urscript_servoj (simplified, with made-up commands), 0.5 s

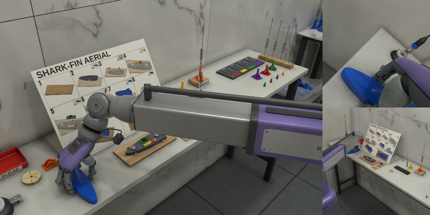R joints -25 87 252 33 -70 -66, 710 421 16, 0 0 -100, 10 100 0, 48, tips 15 13 122, 24 76 123, 6 77 123, -8 31 78, -18 32 70. Torso joints 558. Base. Camera 161 682 629, 57 -62 -54, -73 -68 0
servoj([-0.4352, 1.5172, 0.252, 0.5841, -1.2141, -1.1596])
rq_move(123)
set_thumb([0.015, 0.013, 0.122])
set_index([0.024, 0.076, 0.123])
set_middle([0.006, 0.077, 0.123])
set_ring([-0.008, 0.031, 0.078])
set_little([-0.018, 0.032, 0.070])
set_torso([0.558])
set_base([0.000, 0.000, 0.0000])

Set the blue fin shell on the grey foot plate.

rq_move(174)
set_thumb([0.016, 0.034, 0.118])
set_index([0.022, 0.065, 0.121])
set_middle([0.006, 0.066, 0.120])
set_ring([-0.008, 0.029, 0.071])
set_little([-0.016, 0.030, 0.062])
